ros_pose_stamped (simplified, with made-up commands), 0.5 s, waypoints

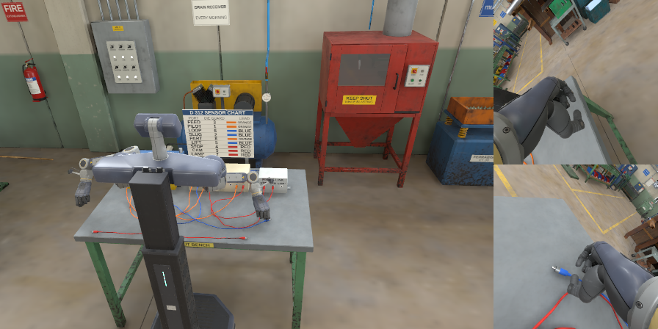R 273 -425 33, 2 -3 -100, -87 -49 0, 9, tips 17 30 106, 18 64 108, 7 44 74, -10 40 66, -22 39 59. L 253 628 76, 0 3 -100, 100 3 0, 9, tips 17 -30 106, 18 -64 108, 6 -44 74, -10 -40 66, -22 -39 60. Base. Camera -1165 -536 1232, 85 12 -51, 12 -99 -3
right_pose: {position: {x: 0.2731, y: -0.4255, z: 0.0334}, orientation: {x: 0.863, y: -0.505, z: 0.014, w: 0.008}}
right_gripper: {position: 0.0087}
right_thumb: {thumb_x: 0.0170, thumb_y: 0.0303, thumb_z: 0.1062}
right_index: {index_x: 0.0177, index_y: 0.0643, index_z: 0.1077}
right_middle: {middle_x: 0.0065, middle_y: 0.0436, middle_z: 0.0738}
right_ring: {ring_x: -0.0101, ring_y: 0.0402, ring_z: 0.0659}
right_little: {little_x: -0.0217, little_y: 0.0390, little_z: 0.0594}
left_pose: {position: {x: 0.2534, y: 0.6280, z: 0.0762}, orientation: {x: -0.698, y: -0.716, z: -0.008, w: 0.010}}
left_gripper: {position: 0.0093}
left_thumb: {thumb_x: 0.0173, thumb_y: -0.0298, thumb_z: 0.1061}
left_index: {index_x: 0.0177, index_y: -0.0645, index_z: 0.1075}
left_middle: {middle_x: 0.0062, middle_y: -0.0437, middle_z: 0.0737}
left_ring: {ring_x: -0.0099, ring_y: -0.0404, ring_z: 0.0662}
left_little: {little_x: -0.0215, little_y: -0.0387, little_z: 0.0600}
base: {forward: 0.0000, left: 0.0000, turn_left: 0.000}

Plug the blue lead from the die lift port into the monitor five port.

right_pose: {position: {x: 0.2739, y: -0.4299, z: 0.0311}, orientation: {x: 0.863, y: -0.506, z: 0.012, w: 0.006}}
right_thumb: {thumb_x: 0.0165, thumb_y: 0.0305, thumb_z: 0.1059}
right_index: {index_x: 0.0177, index_y: 0.0643, index_z: 0.1076}
right_middle: {middle_x: 0.0065, middle_y: 0.0437, middle_z: 0.0739}
right_ring: {ring_x: -0.0101, ring_y: 0.0400, ring_z: 0.0657}
right_little: {little_x: -0.0216, little_y: 0.0390, little_z: 0.0595}
left_pose: {position: {x: 0.2548, y: 0.6233, z: 0.0794}, orientation: {x: -0.698, y: -0.716, z: -0.009, w: 0.012}}
left_gripper: {position: 0.0094}
left_thumb: {thumb_x: 0.0172, thumb_y: -0.0297, thumb_z: 0.1061}
left_index: {index_x: 0.0177, index_y: -0.0644, index_z: 0.1075}
left_middle: {middle_x: 0.0062, middle_y: -0.0438, middle_z: 0.0731}
left_ring: {ring_x: -0.0100, ring_y: -0.0405, ring_z: 0.0662}
left_little: {little_x: -0.0213, little_y: -0.0386, little_z: 0.0601}
base: {forward: -0.0027, left: 0.0110, turn_left: -0.002}
